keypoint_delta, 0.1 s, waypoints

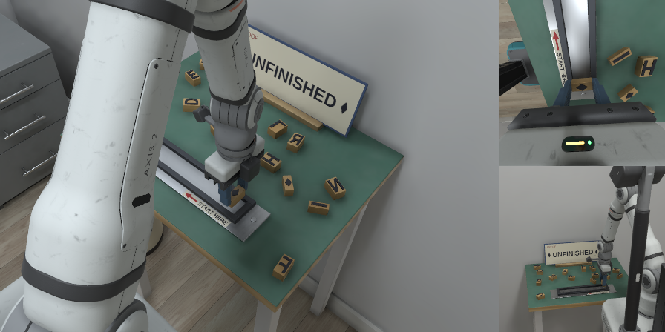R 5 693 539, 0 100 0, 64 -1 77, 39. Camera 745, 4 75 66, 100 -5 0

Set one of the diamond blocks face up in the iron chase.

R501502500503500506493500493
